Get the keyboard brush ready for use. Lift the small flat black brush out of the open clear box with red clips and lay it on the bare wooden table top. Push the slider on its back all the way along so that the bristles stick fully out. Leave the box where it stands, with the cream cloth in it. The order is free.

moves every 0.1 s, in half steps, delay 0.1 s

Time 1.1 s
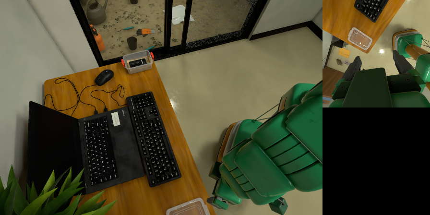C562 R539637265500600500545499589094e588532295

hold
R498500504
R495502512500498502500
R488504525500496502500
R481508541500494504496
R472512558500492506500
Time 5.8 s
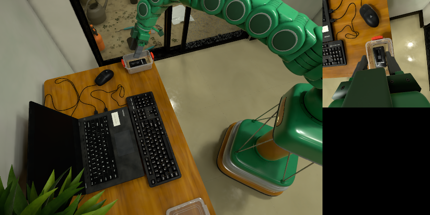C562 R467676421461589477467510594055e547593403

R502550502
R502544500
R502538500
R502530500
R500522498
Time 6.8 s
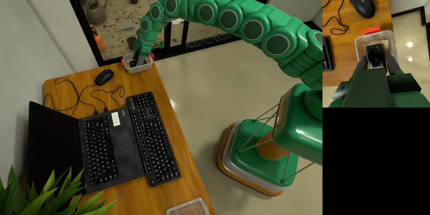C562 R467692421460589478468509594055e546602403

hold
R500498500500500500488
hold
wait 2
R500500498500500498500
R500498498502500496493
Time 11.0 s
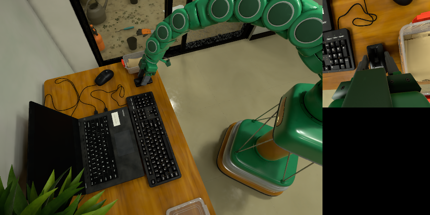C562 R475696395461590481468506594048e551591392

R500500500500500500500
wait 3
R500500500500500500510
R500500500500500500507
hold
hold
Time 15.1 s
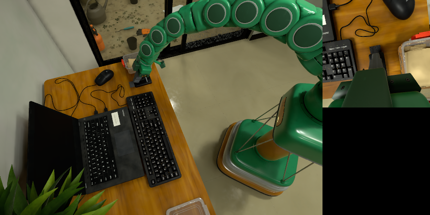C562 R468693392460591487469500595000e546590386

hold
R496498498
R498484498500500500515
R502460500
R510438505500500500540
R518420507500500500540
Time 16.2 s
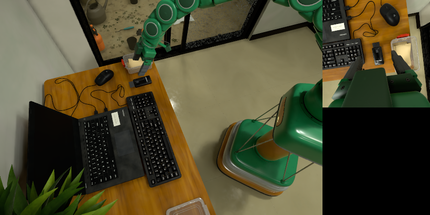C562 R474666394460591487468499595094e557568389

R504484500
hold
hold
hold
hold
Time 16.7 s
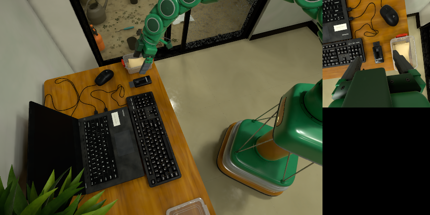C562 R475664394460591487469500595094e558567389

hold
hold
hold
hold
hold
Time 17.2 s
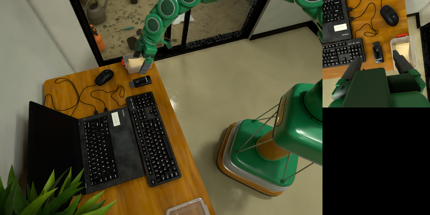C562 R475664394460590487469500595094e558567389

done
